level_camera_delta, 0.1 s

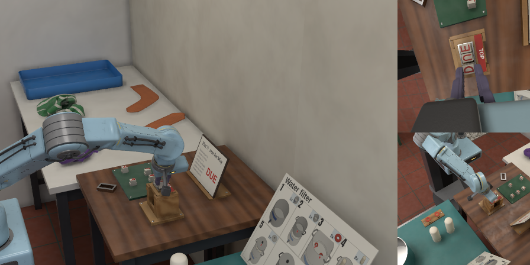R -130 861 1501, -18 88 43, 92 0 39, 18. Base. Camera 991, 0 42 91, 100 1 0

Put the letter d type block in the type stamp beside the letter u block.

R500504504500500501492 B500500500
